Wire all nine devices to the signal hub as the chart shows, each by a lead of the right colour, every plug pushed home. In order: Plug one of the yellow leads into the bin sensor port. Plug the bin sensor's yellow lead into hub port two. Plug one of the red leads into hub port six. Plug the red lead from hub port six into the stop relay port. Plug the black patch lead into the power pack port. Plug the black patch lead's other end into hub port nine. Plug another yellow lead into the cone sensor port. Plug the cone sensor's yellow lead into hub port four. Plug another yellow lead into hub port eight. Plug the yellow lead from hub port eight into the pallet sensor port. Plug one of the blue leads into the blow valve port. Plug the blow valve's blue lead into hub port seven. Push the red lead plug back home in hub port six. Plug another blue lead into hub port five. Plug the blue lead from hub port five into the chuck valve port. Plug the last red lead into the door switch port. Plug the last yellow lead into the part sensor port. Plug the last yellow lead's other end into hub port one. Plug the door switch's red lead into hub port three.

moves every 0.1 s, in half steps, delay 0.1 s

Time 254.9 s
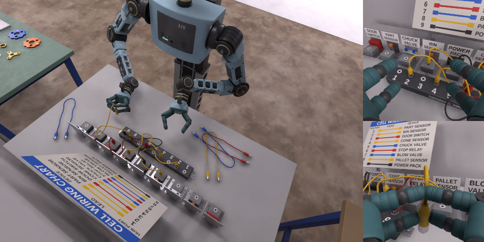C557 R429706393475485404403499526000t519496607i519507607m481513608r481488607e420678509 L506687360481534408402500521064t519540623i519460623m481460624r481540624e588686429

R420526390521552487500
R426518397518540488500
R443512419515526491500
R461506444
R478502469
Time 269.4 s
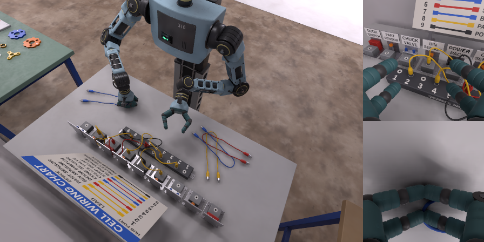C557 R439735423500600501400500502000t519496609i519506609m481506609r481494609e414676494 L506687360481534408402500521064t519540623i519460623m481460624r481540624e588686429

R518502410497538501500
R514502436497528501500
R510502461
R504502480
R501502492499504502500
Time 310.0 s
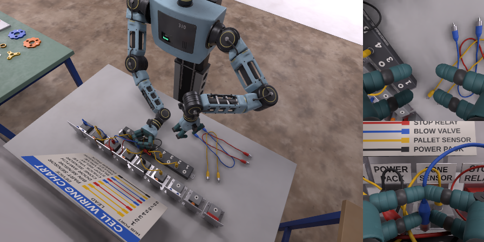C557 R462714348447500415415500553000t519495607i519506608m481513610r481490605e454678452 L521694359500600500588500547025t519521610i519479609m481479609r481520609e594650378

hold
R498504506
R498490504
R498478504
R498476504
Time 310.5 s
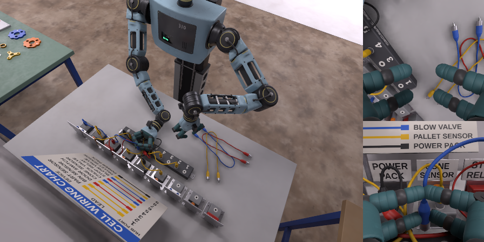C557 R461716348447500415415501553000t519495607i519506608m481513610r481490606e455677451 L521694359500600500588500547025t519521610i519479609m481479609r481520609e594650378

R498478510
R496484524
R495490542
R493500552
R492506549r500513491
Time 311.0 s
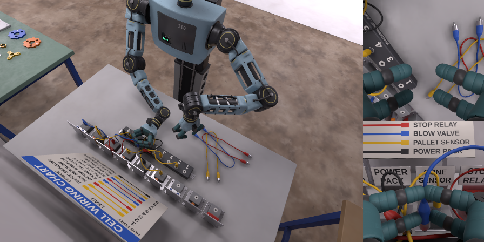C557 R461712350447500415415500553000t519495607i519506608m481513610r481490606e450679454 L521694359500600500588500547025t519521610i519479609m481479609r481520609e594650378

R494506534
hold
hold
hold
hold
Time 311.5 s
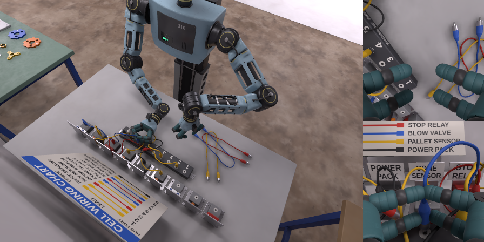C557 R460713356448500415415500552000t519495607i519506608m481513610r481490606e446681458 L521694359500600500588500547025t519521610i519479609m481479609r481520609e594650378

hold
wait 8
R498500504
R500502506
R502502512
R505500519
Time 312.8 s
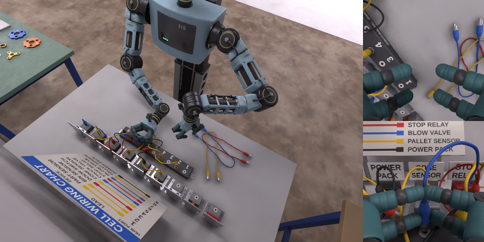C557 R460713357447500415415500553000t519495607i519506608m481513610r481490606e446681458 L521694359500600500588500547025t519521610i519479609m481479609r481520609e594650378

R507500525
R509498525
hold
R502498510
R495498496
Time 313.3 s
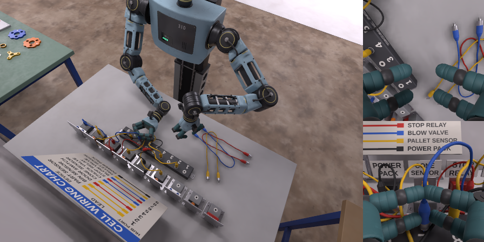C557 R462714360447500415415500553000t519495607i519506608m481513610r481490606e445682461 L521694359500600500588500547025t519521610i519479609m481479609r481520609e594650378

R491498485
R490498478
R491498481
hold
hold
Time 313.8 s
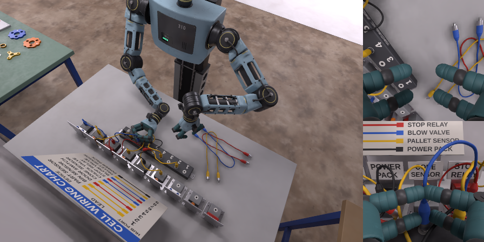C557 R460714357447500415415500553000t519495607i519506608m481513610r481490606e446682459 L521694359500600500588500547025t519521610i519479609m481479609r481520609e594650378

hold
hold
R499498502
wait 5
R498500504500502500500
R498502504
R499504502
R499504502
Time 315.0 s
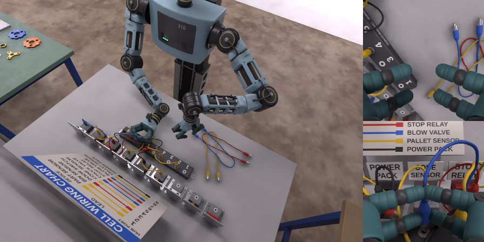C557 R460714357447500415415500553000t519495607i519506608m481513610r481490606e447681459 L521694359500600500588500547025t519521610i519479609m481479609r481520609e594650378

hold
hold
R497502503
R497506503
R498510504
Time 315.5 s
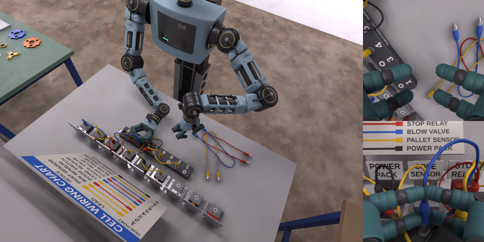C557 R460714357447500415415500553000t519495607i519506608m481513610r481490606e447681458 L521694359500600500588500547025t519521610i519479609m481479609r481520609e594650378

R498514504
R498516504
R498518504
R498522504
R498522504
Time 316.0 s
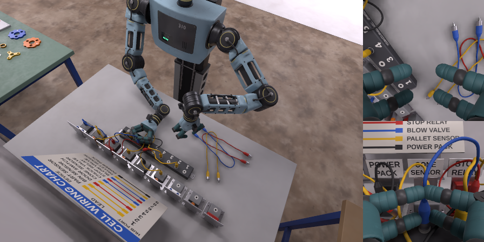C557 R460715357447500415415500553000t519495607i519506608m481513610r481490606e448681458 L521694359500600500588500547025t519521610i519479609m481479609r481520609e594650378

hold
R498510504
R497506503
R497504503
hold
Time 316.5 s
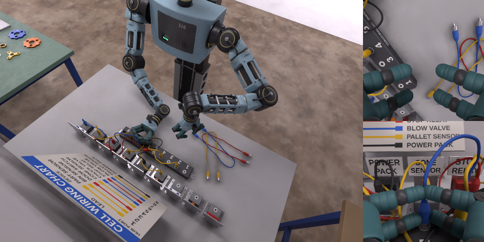C557 R460716357447500415415500553000t519495607i519506608m481513610r481490606e449682458 L521694359500600500588500547025t519521610i519479609m481479609r481520609e594650378

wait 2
R499502502i500487488m500483485r500512492
R499500502t500502497i500493493m500489490r500507496
Rt500491501i500506499m500500496r500497501
R499500502t500488502i500514501m500507499r500490503
R501500503t500488502i500515501m500508499r500489503
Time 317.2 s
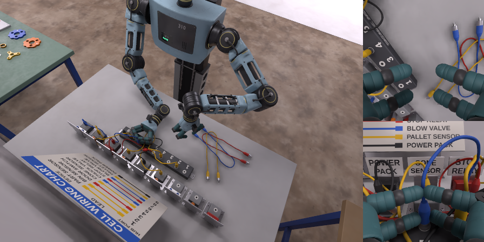C557 R460716357447500415415500553001t519491607i519508607m481515610r481489606e449682458 L521694359500600500588500547025t519521610i519479609m481479609r481520609e594650378

Rt500490502i500513502m500507500r500489504
R502498505t500495501i500506501m500506500r500491502
R502498510i500501500
R506498516
R514496528i500499500
